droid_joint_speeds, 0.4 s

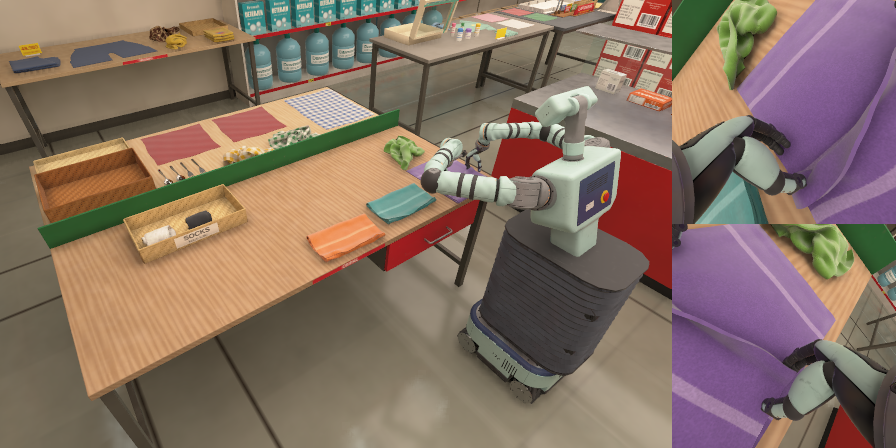R joints 86 48 -61 101 104 -110 103, 545 -92 779, -41 -1 -91, 91 1 -41, 39, tips 13 13 104, 18 65 105, 3 66 105. L joints 88 56 -66 104 104 -103 104, 543 131 779, -41 -3 -91, -91 -7 41, 39, tips 12 -14 105, 18 -65 106, 3 -65 106. Torso joints 111. Base. Camera -421 1405 1814, 63 -44 -64, -58 -82 0

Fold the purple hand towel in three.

[-0.08, 0.01, 0.05, 0.09, -0.42, 0.14, -0.03, 0.50, 0.000, 0.000, 0.000, 0.000, 0.000, 0.000, 0.000, 0.000, 0.000, -0.09, 0.00, 0.06, 0.08, -0.42, 0.14, -0.14, 0.51, 0.000, 0.000, 0.000, 0.000, 0.000, 0.000, 0.000, 0.000, 0.000, 0.000, 0.000, 0.000, 0.000]
